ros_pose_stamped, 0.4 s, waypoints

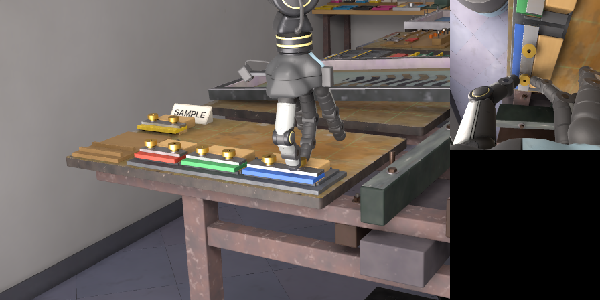R 689 -110 57, 2 2 -100, 68 73 3, 20, tips 0 -23 176, 30 109 169, 0 20 178, -30 113 167. Base. Camera 295 -1281 431, 21 94 -28, 97 -24 -6
pose: {position: {x: 0.6889, y: -0.1104, z: 0.0574}, orientation: {x: 0.366, y: 0.930, z: 0.014, w: 0.005}}
gripper: {position: 0.0198}
thumb: {thumb_x: 0.0000, thumb_y: -0.0231, thumb_z: 0.1759}
index: {index_x: 0.0303, index_y: 0.1092, index_z: 0.1691}
middle: {middle_x: 0.0000, middle_y: 0.0200, middle_z: 0.1780}
ring: {ring_x: -0.0303, ring_y: 0.1129, ring_z: 0.1669}
base: {forward: 0.0000, left: 0.0000, turn_left: 0.000}

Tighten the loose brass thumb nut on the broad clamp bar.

pose: {position: {x: 0.6888, y: -0.1107, z: 0.0576}, orientation: {x: 0.710, y: 0.704, z: 0.010, w: 0.007}}
gripper: {position: 0.0050}
thumb: {thumb_x: 0.0000, thumb_y: -0.0195, thumb_z: 0.1745}
index: {index_x: 0.0303, index_y: 0.1097, index_z: 0.1684}
middle: {middle_x: 0.0000, middle_y: 0.0144, middle_z: 0.1761}
ring: {ring_x: -0.0303, ring_y: 0.1148, ring_z: 0.1658}
base: {forward: 0.0001, left: 0.0000, turn_left: 0.000}
